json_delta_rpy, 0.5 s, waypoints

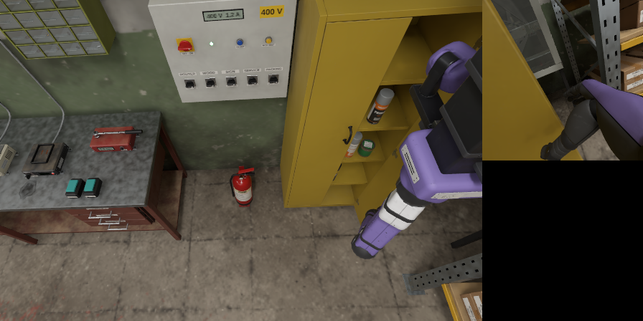R 204 -316 824, 74 -42 -53, -49 -87 0, 93, tips 15 -10 122, 21 104 119, 4 105 123, -13 106 119, -28 101 99. Base. Camera -348 486 2236, 51 5 -86, -2 -100 -6

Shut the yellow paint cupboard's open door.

{"arm": {"position": {"x": 43.6, "y": -57.7, "z": 1.0}, "rotation": {"roll": -0.2, "pitch": -0.2, "yaw": -0.1}, "thumb": {"thumb_x": 0.0, "thumb_y": 0.4, "thumb_z": -0.1}, "index": {"index_x": 0.0, "index_y": 0.3, "index_z": 0.3}, "middle": {"middle_x": 0.0, "middle_y": -0.6, "middle_z": -0.1}, "little": {"little_x": 0.1, "little_y": -0.9, "little_z": 0.5}}, "base": {"forward": 0.0, "left": 0.1, "turn_left": 0.0}}
